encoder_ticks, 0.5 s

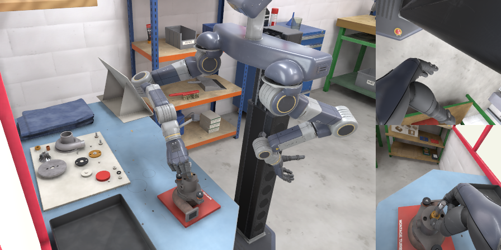R joints 25 67 -96 101 74 -46 17, 349 98 150, -28 18 -94, 44 90 4, 6, tips 14 32 124, 15 61 126, 7 45 63, -10 43 56, -22 42 51. L joints -17 -63 -17 120 0 -103 0, -148 185 60, -91 39 -14, -2 29 96, 96, tips 15 12 123, 21 -106 124, 4 -106 125, -13 -107 122, -28 -104 102. Torso joints 584. Base. Camera 825 841 869, -46 -73 -50, -86 51 3
2330,2810,953,3200,2889,1524,2244,6,14,32,124,15,61,126,7,45,63,-10,43,56,-22,42,51,1852,1335,1852,3413,2042,875,2052,96,15,12,123,21,-106,124,4,-106,125,-13,-107,122,-28,-104,102,584,0,0,2048

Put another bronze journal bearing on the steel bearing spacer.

2332,2809,952,3202,2889,1525,2244,17,14,22,124,15,71,125,7,45,65,-10,42,58,-21,41,52,1852,1335,1852,3414,2042,874,2052,96,15,12,123,21,-106,124,4,-106,125,-13,-107,122,-28,-104,102,584,0,0,2048
